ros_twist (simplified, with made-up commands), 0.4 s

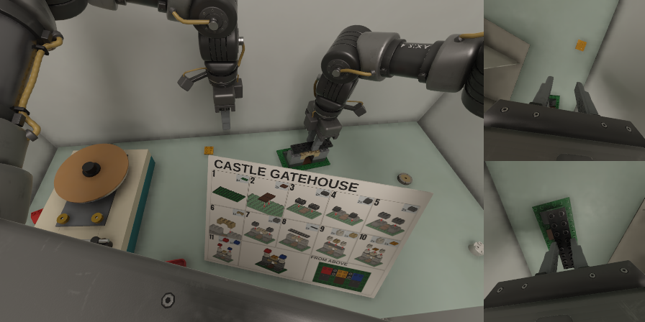R 589 -95 104, 0 0 -100, -90 -44 0, 24. L 539 160 194, 0 0 -100, 94 33 0, 42. Base. Camera 120 18 626, 56 13 -82, 23 -97 0

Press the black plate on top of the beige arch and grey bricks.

right_twist: {linear: {x: 0.000, y: 0.003, z: -0.008}, angular: {x: 0.00, y: 0.00, z: 0.00}}
right_gripper: {position: 0.000}
left_twist: {linear: {x: 0.000, y: 0.000, z: 0.000}, angular: {x: 0.00, y: 0.00, z: 0.00}}
left_gripper: {position: 0.042}
cmd_vel: {linear: {x: 0.000, y: 0.000}, angular: {z: 0.000}}
